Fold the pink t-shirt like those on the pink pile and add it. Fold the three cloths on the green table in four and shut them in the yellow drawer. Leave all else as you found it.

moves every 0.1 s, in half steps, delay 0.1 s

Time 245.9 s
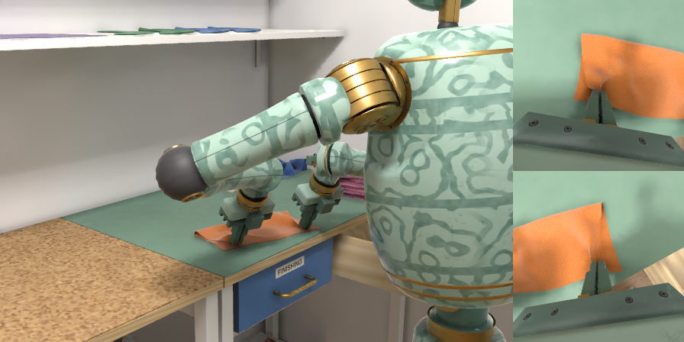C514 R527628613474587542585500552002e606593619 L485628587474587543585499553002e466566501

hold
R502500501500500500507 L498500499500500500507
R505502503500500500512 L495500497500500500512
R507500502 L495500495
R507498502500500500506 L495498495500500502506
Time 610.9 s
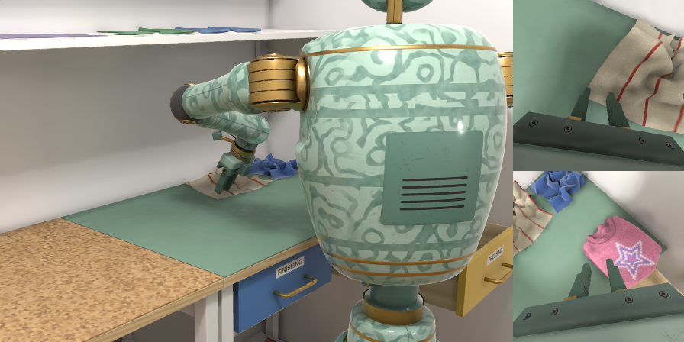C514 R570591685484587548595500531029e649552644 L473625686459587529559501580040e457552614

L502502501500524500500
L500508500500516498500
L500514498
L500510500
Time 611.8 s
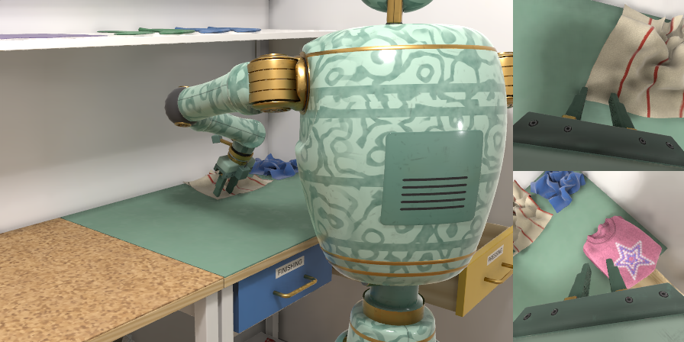C514 R570591685484587548595500531029e649552644 L474627686464587534569500573040e455553612

L508504498502500501500
L504508499
hold
hold
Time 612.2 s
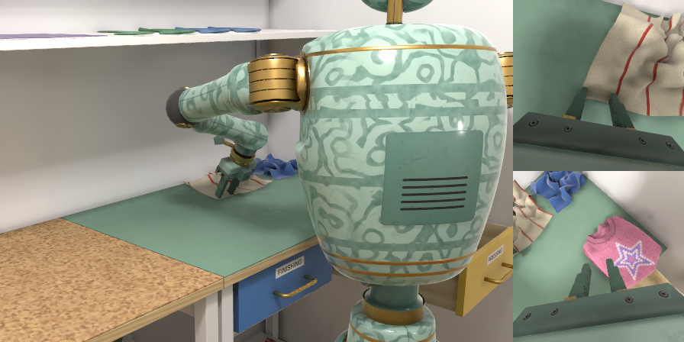C514 R570591685484587548595500531029e649552644 L474628686463586535569500573040e456554612

hold
L500500498
L500504498
L500506500
L500508498
L500510498
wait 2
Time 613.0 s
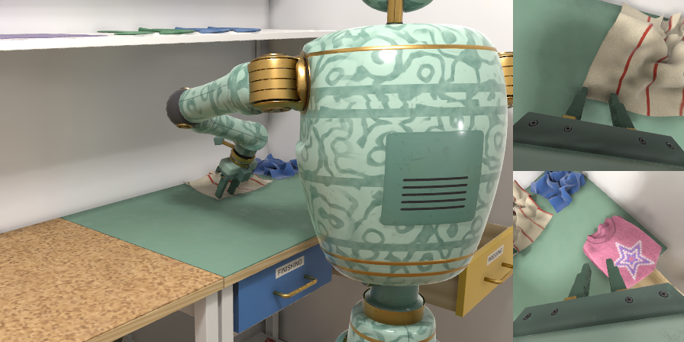C514 R570591684484586548595500531029e649552644 L475628686463586535569500573040e456554612

L500508498500502498496
hold
hold
hold
L500508498498500500496
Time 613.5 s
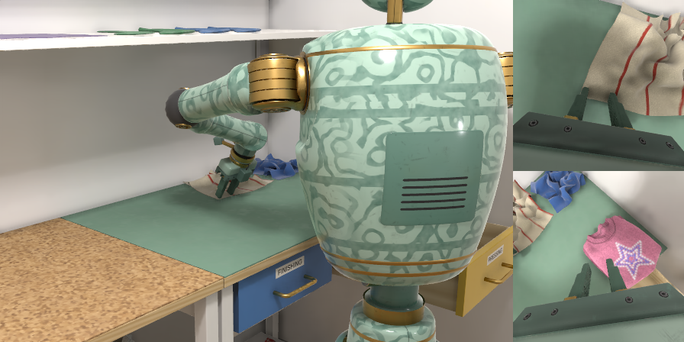C514 R570591684484587548595500531029e649552644 L475628686464586536569499572036e456554612

hold
hold
hold
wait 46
L500510498500500498496
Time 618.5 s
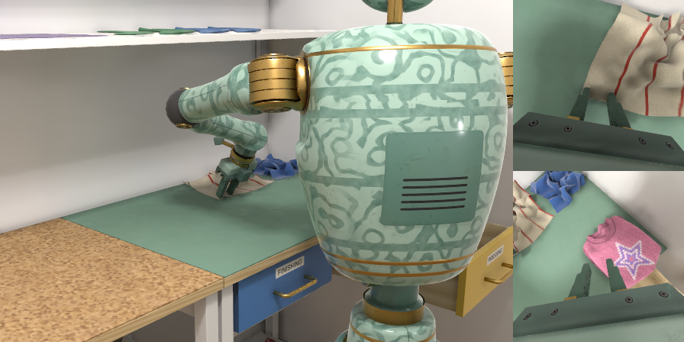C514 R570591684484586548595500531029e649552644 L475628686463586536569500572032e456554612

hold
L500508498498500500497
L500508498498500500490
L500508498498500499497
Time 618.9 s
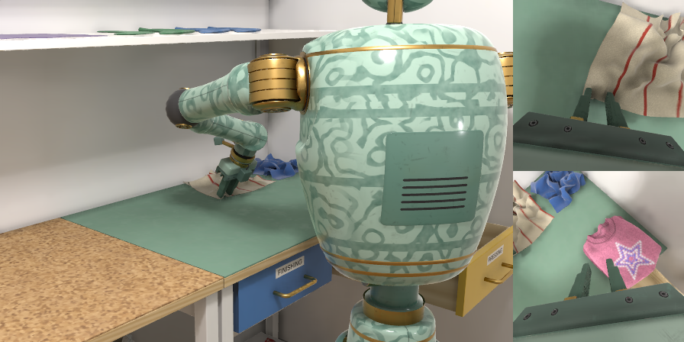C514 R570591684484587548595500531029e649552644 L475628687463586536569500572019e456554612

L500508498500500498505
hold
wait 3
L500508498498500500496
hold
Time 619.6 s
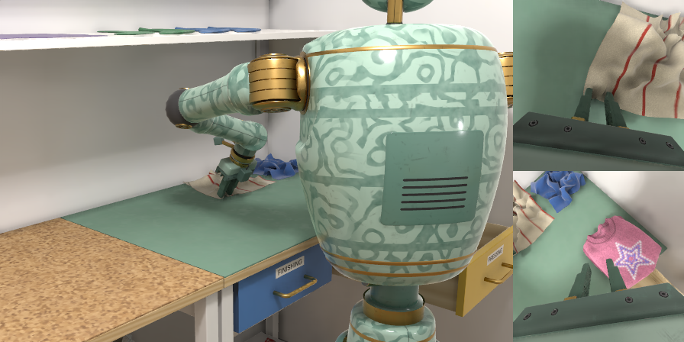C514 R570591684484586548595500531029e649552644 L475628687464586536569499572024e456554612

L500508498500500498496
hold
hold
L500508498498500500500
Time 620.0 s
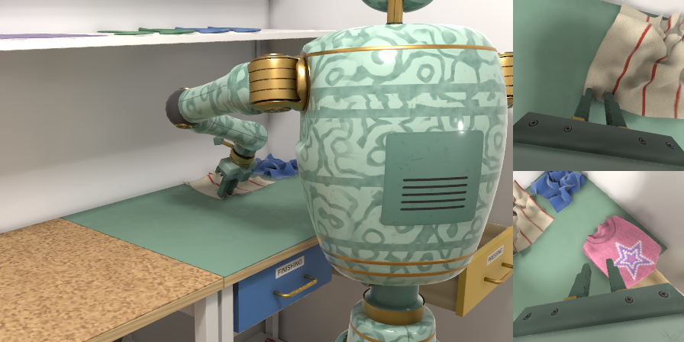C514 R570591684484586548595500531029e649552644 L475628687464586536569499572020e456555612

L500508498498500500497
hold
L500506498500500500497
hold
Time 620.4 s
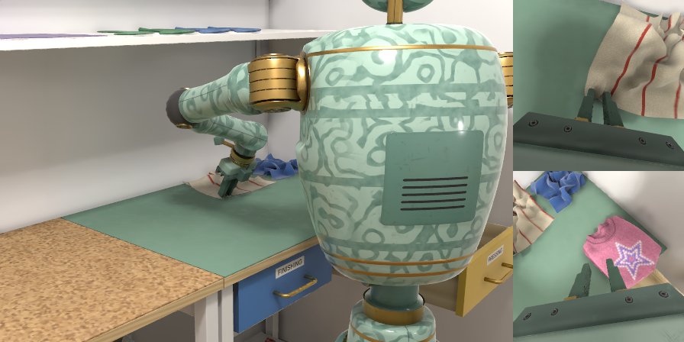C514 R570591684484587548595500531029e649552644 L475628687464586536569500572014e456555612

hold
L500508498
L500508498498500499495
hold
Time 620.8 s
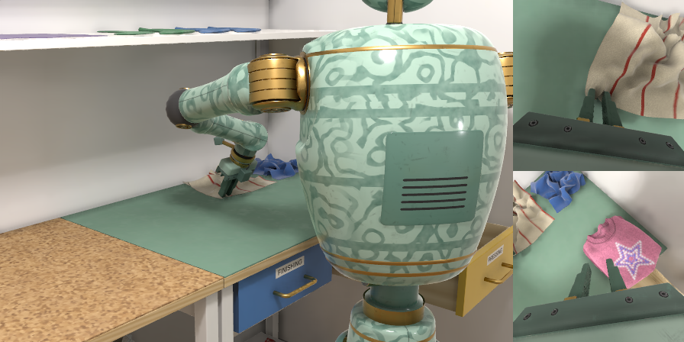C514 R570591684484586548595500531029e649552644 L475628687464586536569499572009e456555612

hold
hold
L500508498500500500495
hold
L499506496
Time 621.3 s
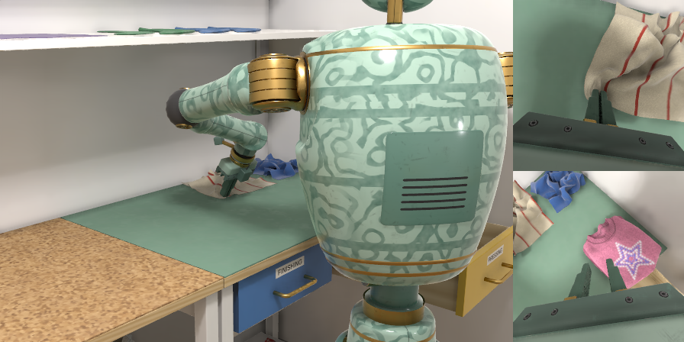C514 R570591684484587548595500531029e649552644 L475628687464586536569499572002e456555612

hold
L500508498
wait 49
L499502488498500499500
L500496475
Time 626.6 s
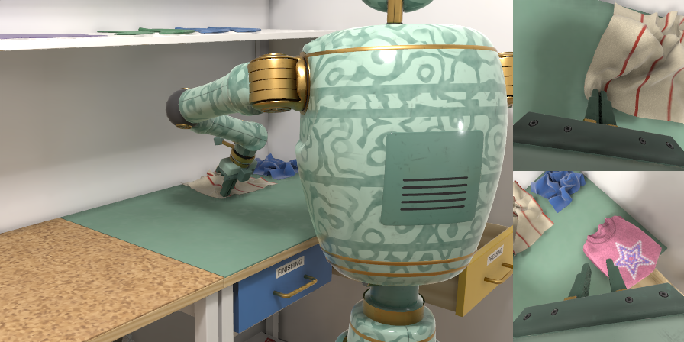C514 R570591684484587548595500531029e649552644 L475628686464586536569499572002e455554611

L499492463496500499500
L501490452
L502494448
L502498448
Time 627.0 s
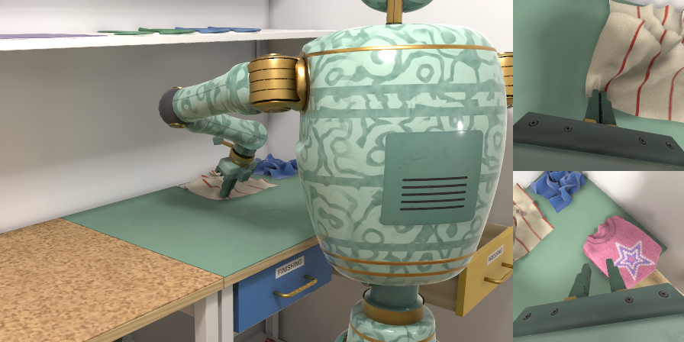C514 R570591685484587548595500531029e649552644 L475627679464587534569500572002e451553608

L502500448
L504500448
L503498446
L502498448
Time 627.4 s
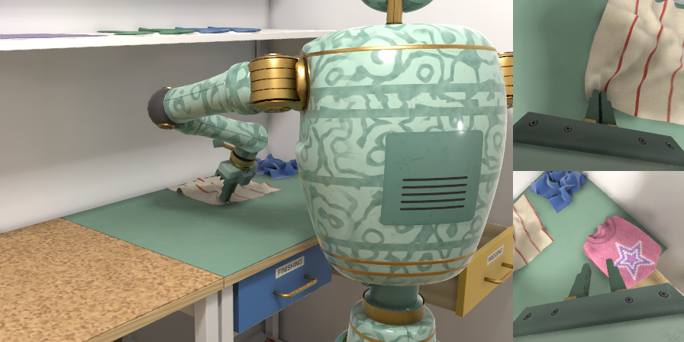C514 R570591685484587548595500531029e649552644 L476627666464587534569500572002e445553601

L500500449e482492477
L502500448
L504498448
L502500446
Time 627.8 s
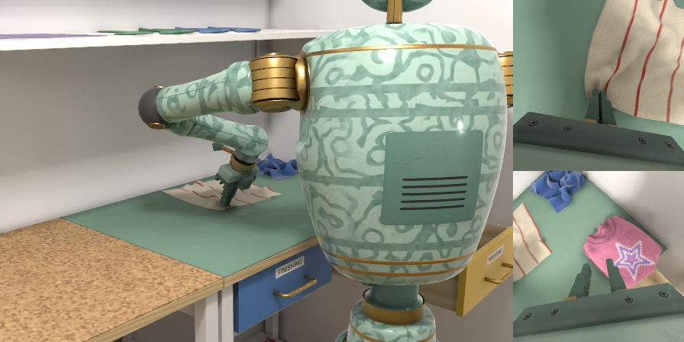C514 R570591685484587548595500531029e649552644 L476626655464587534569500572002e441552595

L502500448
L502500448
L502498446
L502498448
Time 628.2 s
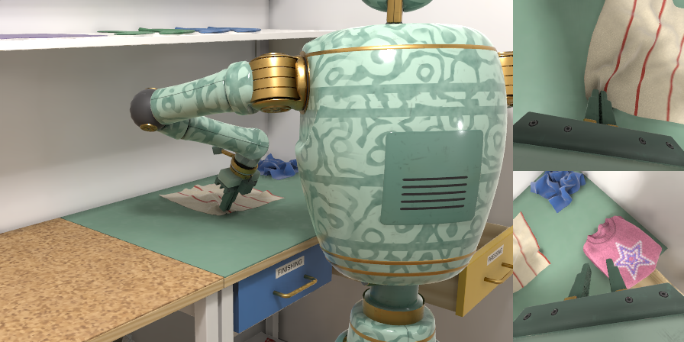C514 R570592685484587548595500531029e649552644 L476626645464587534569500572002e438552591

L502500448
L502500446
L502498448e489496480
L502498450
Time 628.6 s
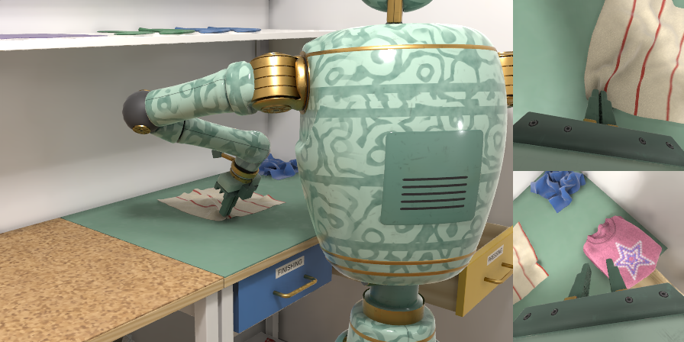C514 R570591685484587548595500531029e649552644 L477626634464587534569500572002e436553585

L502500458
L501500469
L500500484
hold
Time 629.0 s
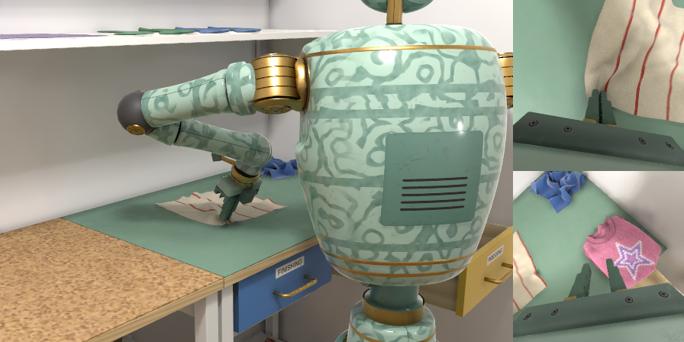C514 R570591684484587548595500531029e649552645 L477626624464587534569500572002e434552581

hold
hold
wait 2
L501500504 B499500501
L502500508500502500500 B499499503
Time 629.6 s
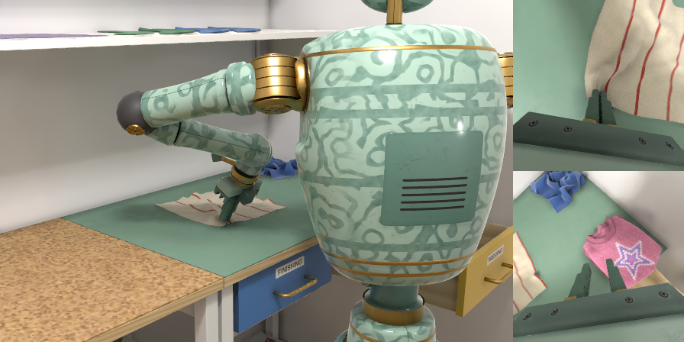C514 R570591685484587548595500531029e649552644 L477626624464587534569500572002e434552581

L504498507 B498499505
L505498511500502500500 B497499507
L504498516500504500500 B497498508
L506500517500504500500 B496498509
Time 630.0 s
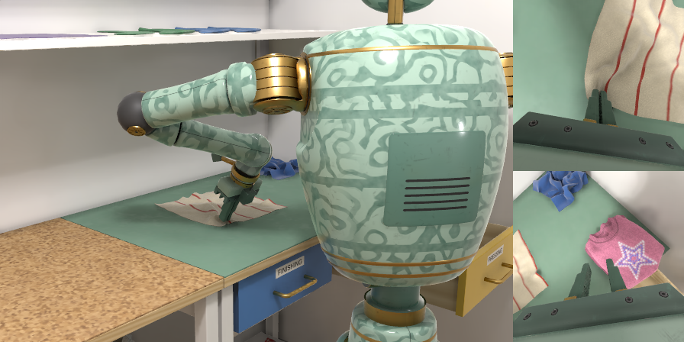C514 R568591683483587547595500533029e647552645 L477626624464587534569501572002e435552579

L507500521500504500500 B496498511
L508500523500506500500 B495497513
L508500525500506500500 B494497514
L509498529500506500500 B494497515
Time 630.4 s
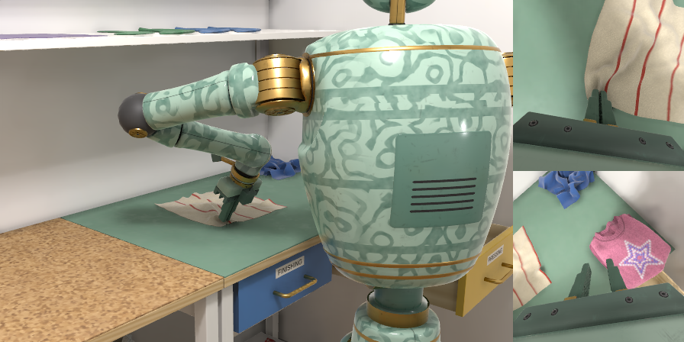C514 R564592681482587547593500536029e645552646 L477626624464587534569501572002e436553575

L509498531502506500500 B494497516
L510500535502506500500 B493496517
L511498536500508500500 B492496518
L513498538500508500500e511494528 B492496520
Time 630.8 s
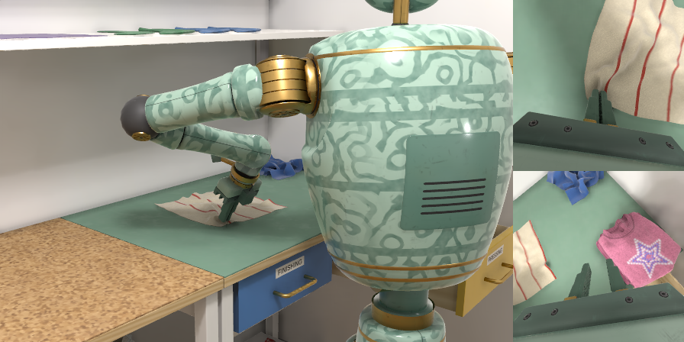C514 R559592678479587546591500541029e642552647 L477626624464587534569501572002e439553570

L511498538500508500500 B492496521
L512500540500508500500 B491495522
L512500542500508500500 B491495522
L515498544502510500500 B491495522
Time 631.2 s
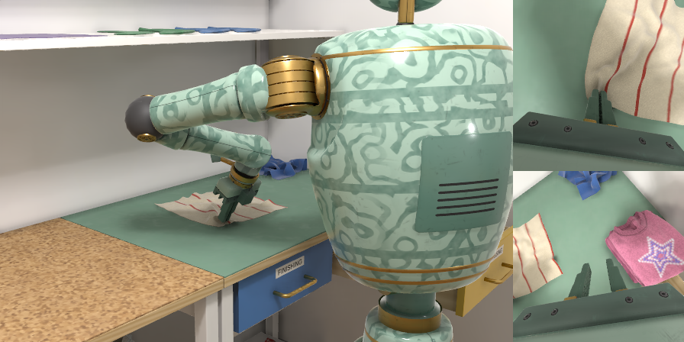C514 R553592674476587544588500547029e637552648 L476626624464587533569501572002e442553564

L515498546502510500500 B490495523
L515498546500510500500 B490495524
L515498546500510500500 B490495525
L513500546500510500500 B490495524
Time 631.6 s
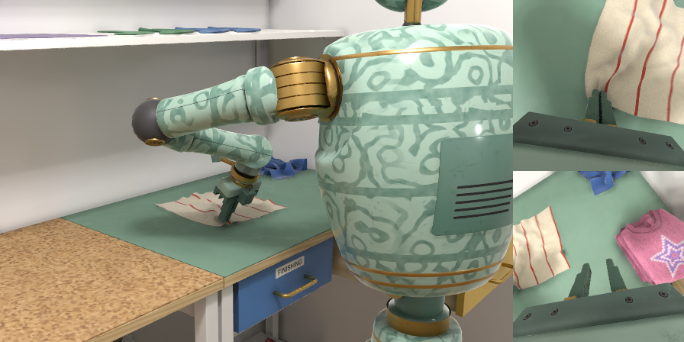C514 R546591668473587542585500553029e633552649 L476626623464587534569501572002e447554558

L513500546500508500500 B491495524
L515498546502508500500 B491495525
L513498546502510500500 B490495524
L513498546500510500500e514496534 B490495524
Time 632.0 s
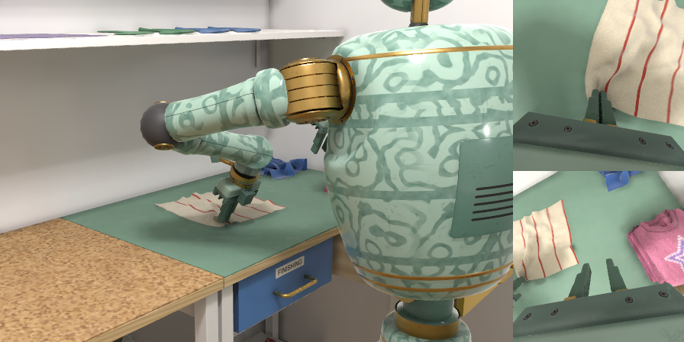C514 R540592663470587540580500559029e628552650 L476627623464587533569501573002e452555552

L515496544500510500500 B490495523
L513498546502510500500 B490495524
L513500544502508500500 B491495523
L512500540500508500500 B492495522
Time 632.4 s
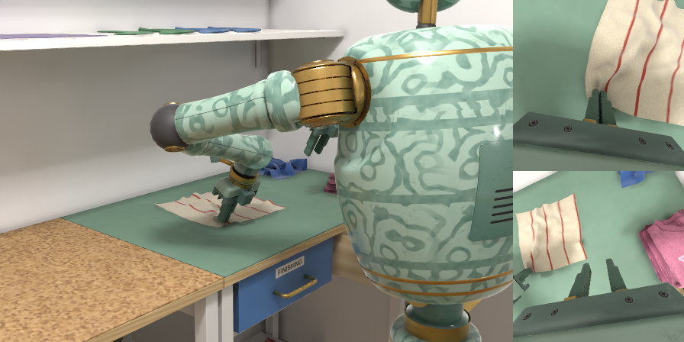C514 R534591657467587538576500565029e623552650 L476626623464587534569500573002e458555547

L514498540500508500500 B492495521
L511498538500508500500 B492496520
L511498536500508500500 B492496519
L510498535502508500500 B492496518
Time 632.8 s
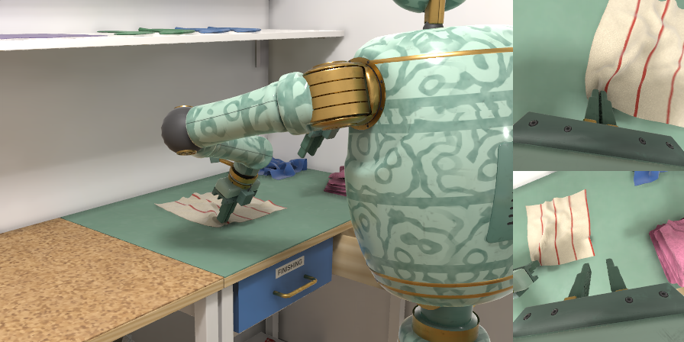C514 R530591651465587536572500570029e619552650 L475626622464587533569501573002e464556543

L510498533502506500500 B493496517
L509500531500506500500 B493497516
L509500529500506500500 B494497515
L508498523500506500500 B495497514
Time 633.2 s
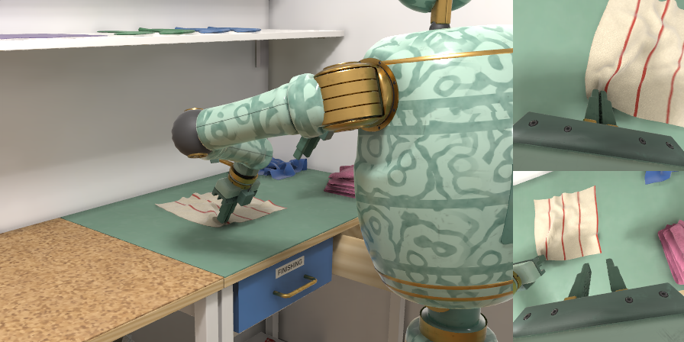C514 R527591646463587534568500573029e615552650 L475626622464587533568500573002e469556540

L508498523 B495497512
L505500521500504500500 B495498510
L506498515 B496498509
L503498512502502500500 B497499508
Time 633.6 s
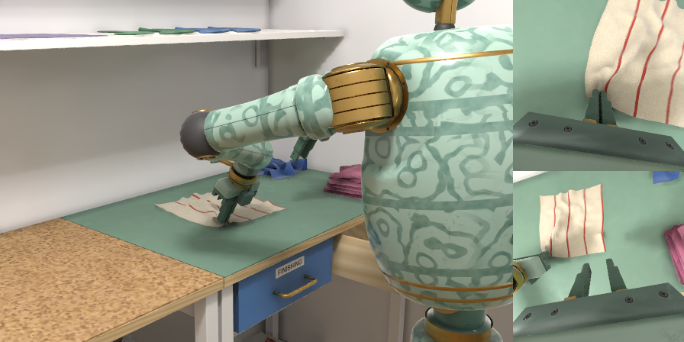C514 R525591643462587533566500575029e613552649 L475626622464587533568501573002e473557538

L503500512 B498499506
L504500507500502500500 B499499504
L503498503
hold
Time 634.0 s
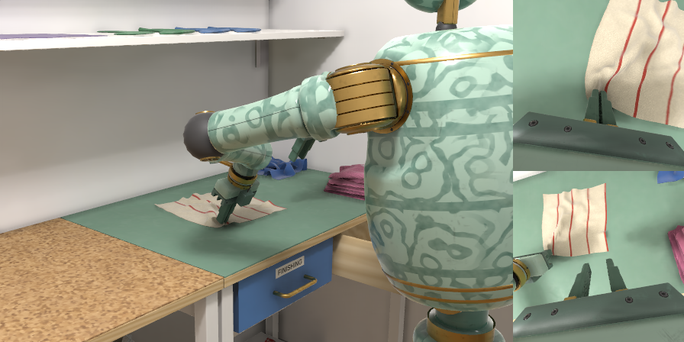C514 R524591642462587532565500576029e612552649 L475626622464587533568500573002e474557538

hold
R495510503500502500500
R489522507500502500503
R482534512500504500500
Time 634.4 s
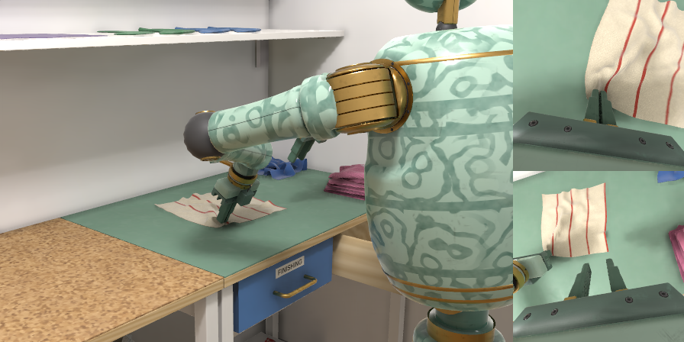C514 R523594643462587532566500576032e611553649 L475626622464587533568500573002e474557538

R479542515500506500500
R477548516500506500500
R479548515502506500503
R481550515502508500500
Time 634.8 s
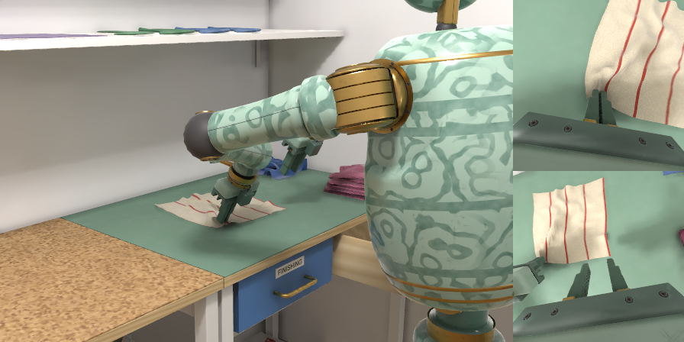C514 R518604647464587534569500572035e607559646 L475626622464587533568500573002e474557538

R481550515500508502500
R480550513500506502500
R482550512500506500500
R484552512
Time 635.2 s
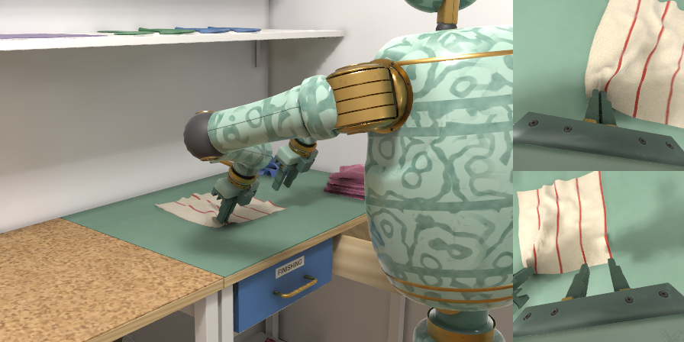C514 R513615650466587536573500569035e603564642 L475626622464587533568500573002e474557538

R486550511500502500503
R492540508
R495530503
R499514502
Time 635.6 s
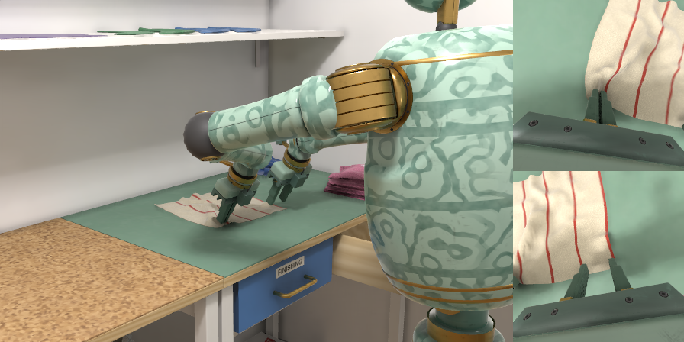C514 R511625652467587536574500568038e601568639 L475626622464587533568500573002e474557538

R500502500
hold
hold
hold
R500500500
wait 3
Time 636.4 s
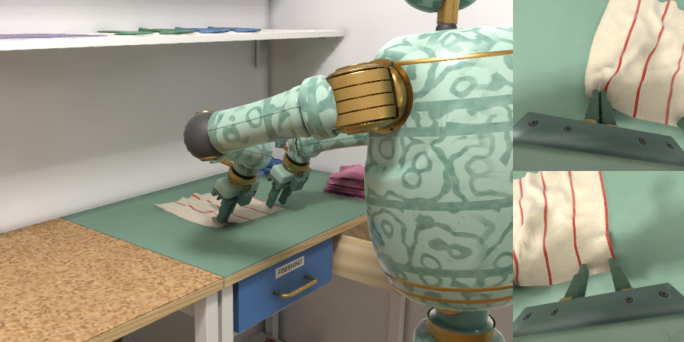C514 R511625652466587536573500568038e601569639 L475626622464587533568500573002e474557538

R502504500
R504508499502500501500
R504510499
R502510500
R502506500
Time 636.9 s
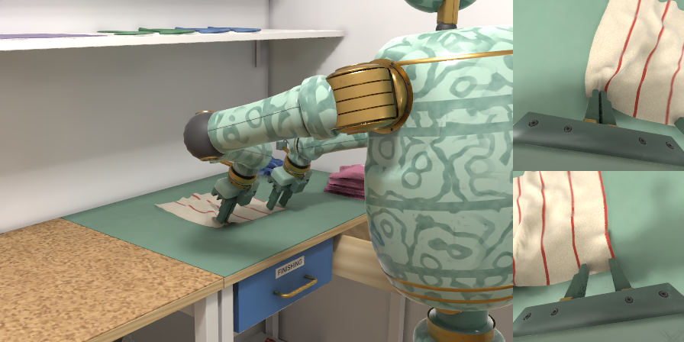C514 R511627652466586537573500568038e601569639 L475626622464587533568500573002e474557538

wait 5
R500498500
hold
hold
hold
R500502500
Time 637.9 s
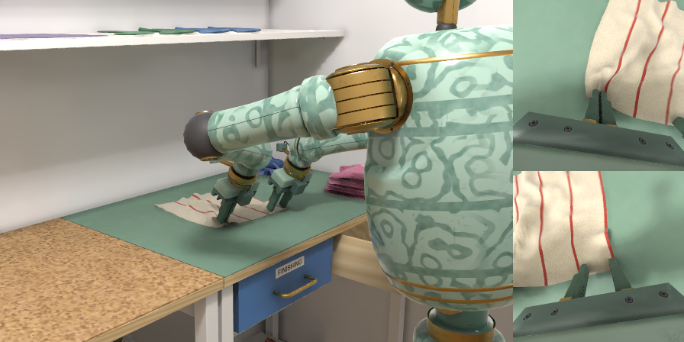C514 R511628652466586537573500568038e601570639 L475626622464587533568500573002e474557538

R500504500
R500506498
R501506498
hold
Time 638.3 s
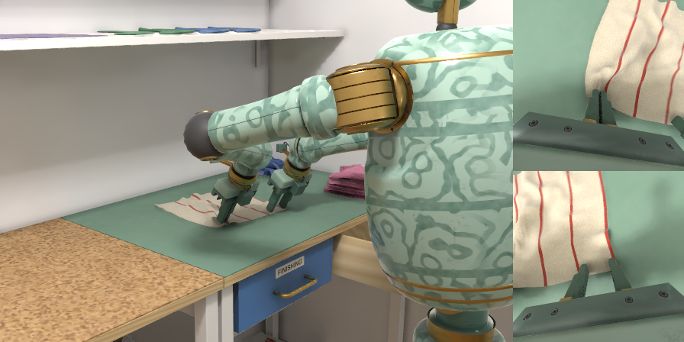C514 R511628652465586537573500568038e601570639 L475626622464587533568500573002e474557538

hold
R502506500500498498495
hold
hold
hold
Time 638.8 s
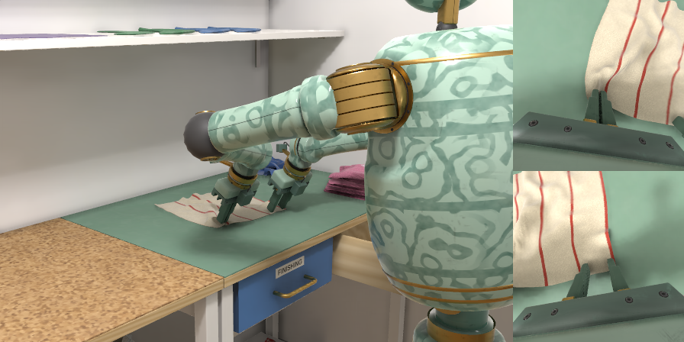C514 R511628652465586537573500569033e601570639 L475626622464587533568500573002e474557538

R502506500500502500496
hold
R502506500500500498497
hold
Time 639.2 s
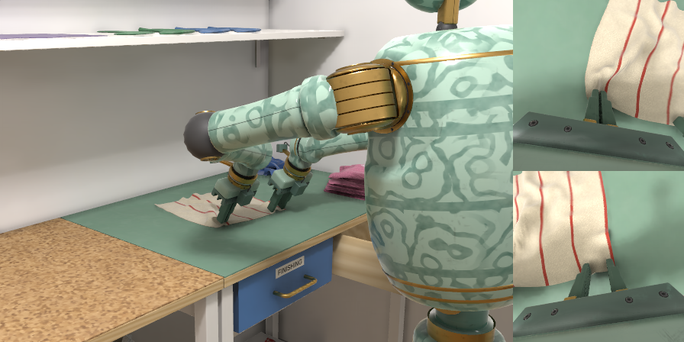C514 R511628652465586537573500568026e601570639 L475626622464587533568500573002e474557538

R502508500500500498497
R502506500
hold
hold
R502506500500500500495
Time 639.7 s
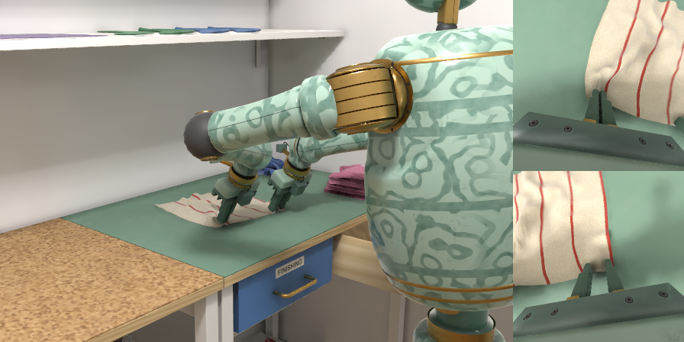C514 R511628652466586537573500568024e601570639 L475626622464587533568500573002e474557538

hold
hold
R502508501
R502508501500500498495
hold
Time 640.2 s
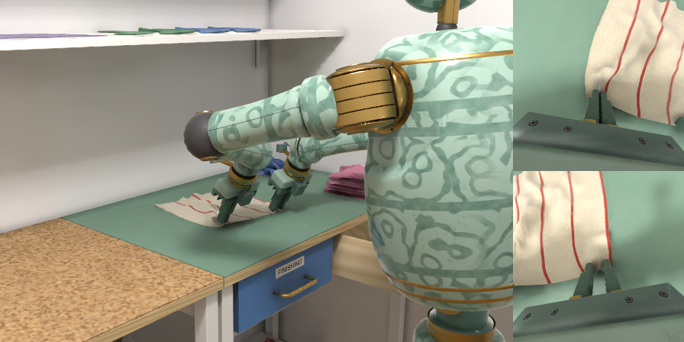C514 R511628652465586537573500568014e601570638 L475626622464587533568500573002e474557538

R502506501
hold
R502506501500500498495
hold
hold
